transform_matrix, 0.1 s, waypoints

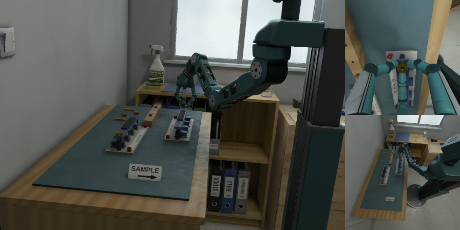R 407 -474 949, 0 0 -100, -85 53 0, 25, tips 0 -21 152, 18 10 152, -18 10 152. Base. Camera 277 1351 1409, 10 -96 -27, -99 -12 5
matrix: -0.530 -0.848 -0.001 0.407 -0.848 0.530 0.005 -0.474 -0.004 0.003 -1.000 0.949; gripper: 0.025; thumb: 0.000 -0.021 0.152; index: 0.018 0.010 0.152; middle: -0.018 0.010 0.152
base: 0.000 0.000 0.000

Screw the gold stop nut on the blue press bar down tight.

matrix: 0.056 -0.998 0.002 0.407 -0.998 -0.056 0.008 -0.475 -0.008 -0.002 -1.000 0.949; gripper: 0.032; thumb: 0.000 -0.025 0.152; index: 0.020 0.012 0.152; middle: -0.020 0.012 0.152
